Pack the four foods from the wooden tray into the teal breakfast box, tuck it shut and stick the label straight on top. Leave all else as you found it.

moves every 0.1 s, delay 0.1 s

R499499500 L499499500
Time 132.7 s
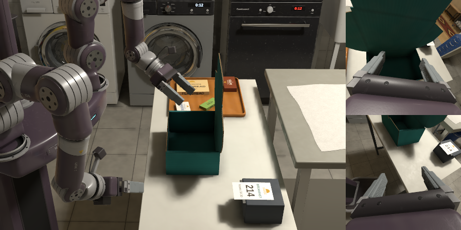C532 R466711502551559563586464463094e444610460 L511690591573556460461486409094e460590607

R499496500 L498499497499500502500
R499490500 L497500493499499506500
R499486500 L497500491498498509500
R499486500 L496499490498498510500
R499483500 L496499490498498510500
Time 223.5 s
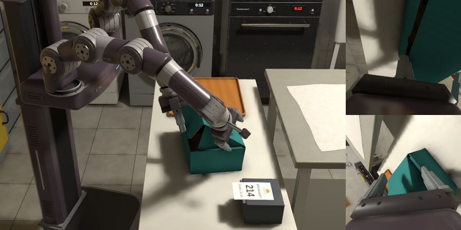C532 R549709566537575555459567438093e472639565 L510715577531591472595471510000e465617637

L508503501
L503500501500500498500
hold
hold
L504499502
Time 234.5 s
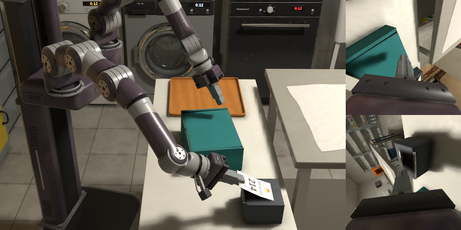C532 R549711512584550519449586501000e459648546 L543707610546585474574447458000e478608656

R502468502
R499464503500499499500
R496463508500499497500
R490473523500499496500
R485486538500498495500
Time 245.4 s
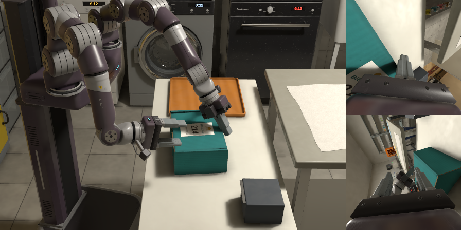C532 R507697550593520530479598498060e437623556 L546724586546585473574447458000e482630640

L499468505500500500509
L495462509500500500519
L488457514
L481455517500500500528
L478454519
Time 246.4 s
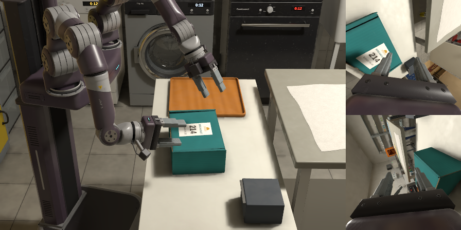C532 R507697551593520530479598498060e437623556 L534688597546585473574447458060e468600655

hold
hold
R494494490
R488489478
R484486469
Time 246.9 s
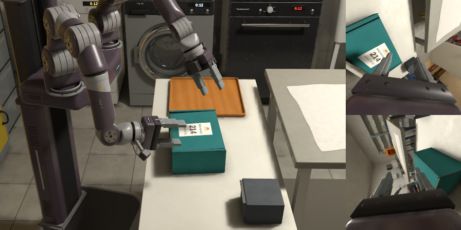C532 R505696547593520530479598498060e434622554 L534688598546585474574447458060e468600655

R483485466
R486487471
R490490481
R495494491
R498497498
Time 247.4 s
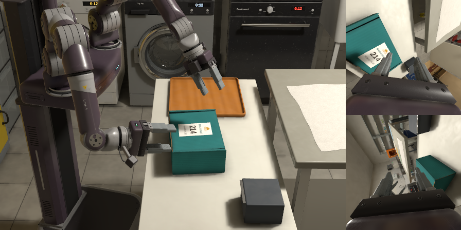C532 R498690533593521530479598498060e429621550 L534688597546585474574447458060e468600655

hold
hold
hold
hold
hold
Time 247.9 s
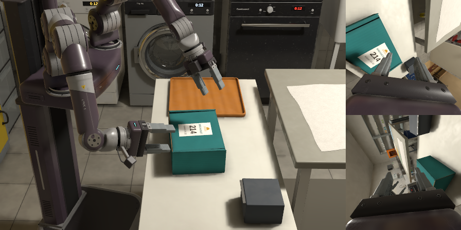C532 R498690532593521530479598498060e429621550 L534688598546585474574447458060e468600655

hold
hold
hold
hold
hold
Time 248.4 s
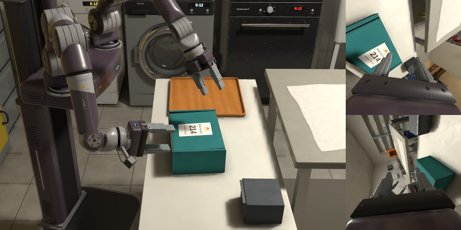C532 R498690532593521530479598498060e429621550 L534688598546585474574447458060e468600655

done
